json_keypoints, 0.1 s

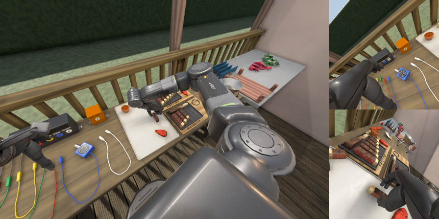R 440 -308 57, 0 0 -100, -16 -99 0, 31, tips 15 24 124, 24 70 126, 6 70 126, -10 40 66, -21 39 59. L 419 144 234, 0 0 -100, -100 1 0, 96, tips 15 12 123, 21 -106 124, 4 -106 125, -13 -107 122, -28 -104 102. Base. Head -41 47. Camera 76 -52 610, 48 -45 -76, -65 -76 3
{"right": {"points": [440.3, -308.5, 176.8, 444.4, -282.7, 56.9, 435.9, -333.3, 56.7], "thumb": [14.8, 23.7, 124.5], "index": [23.7, 70.0, 125.7], "middle": [6.3, 70.1, 125.5], "ring": [-10.0, 40.3, 66.0], "little": [-21.0, 39.2, 59.4]}, "left": {"points": [418.8, 143.5, 354.4, 360.7, 144.0, 234.4, 476.7, 143.0, 234.3], "thumb": [15.1, 12.3, 122.7], "index": [21.1, -105.7, 124.2], "middle": [3.9, -106.2, 125.4], "ring": [-12.5, -106.9, 121.5], "little": [-28.1, -104.4, 102.2]}, "base": [0.0, 0.0, 0.000], "head": [-0.714, 0.821]}

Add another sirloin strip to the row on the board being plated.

{"right": {"points": [439.2, -308.3, 161.8, 444.0, -282.5, 41.8, 435.3, -334.5, 41.8], "thumb": [14.9, 22.9, 124.4], "index": [23.7, 70.7, 125.7], "middle": [6.2, 70.7, 125.5], "ring": [-10.0, 40.2, 65.6], "little": [-21.6, 39.2, 59.3]}, "left": {"points": [419.0, 143.4, 354.3, 360.8, 144.0, 234.4, 476.8, 143.0, 234.3], "thumb": [15.0, 12.2, 122.7]}, "base": [-0.2, -0.2, 0.000], "head": [-0.712, 0.821]}
